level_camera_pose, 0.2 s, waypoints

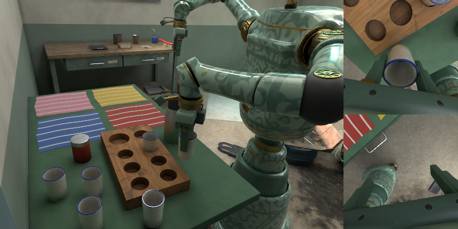R 39 235 1205, -5 100 -1, -11 0 99, 110. L 67 376 560, 2 100 1, 31 -1 95, 51. Base. Camera 1297, 3 45 89, 100 -6 0
R510559551495600499489500599110 L517594390502600501531499595051 B500500500

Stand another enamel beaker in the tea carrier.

L506594391501600500531499595046
